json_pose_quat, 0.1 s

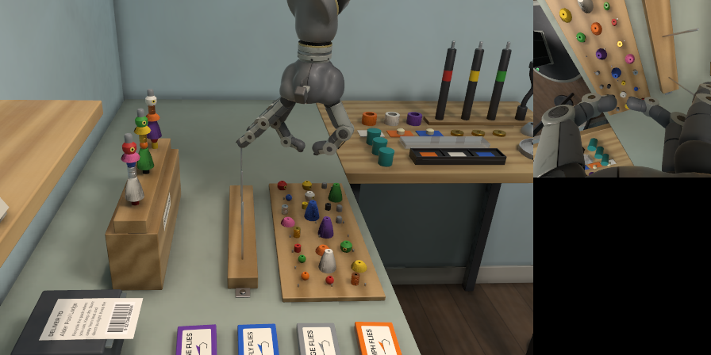R 556 -50 141, 0 0 -100, 100 -5 0, 14, tips 0 -20 158, 30 122 159, 0 17 160, -30 125 156. Camera 370 827 538, 26 -85 -45, -95 -30 2
{"arm": {"position": [0.556, -0.050, 0.141], "rotation": [0.000, -0.723, -0.691, 0.000], "gripper": 0.014, "thumb": [0.000, -0.020, 0.158], "index": [0.030, 0.122, 0.159], "middle": [0.000, 0.017, 0.160], "ring": [-0.030, 0.125, 0.156]}}

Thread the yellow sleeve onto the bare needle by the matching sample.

{"arm": {"position": [0.557, -0.055, 0.134], "rotation": [0.000, -0.846, -0.533, 0.000], "thumb": [0.000, -0.020, 0.157], "index": [0.030, 0.126, 0.155], "ring": [-0.030, 0.125, 0.157]}}
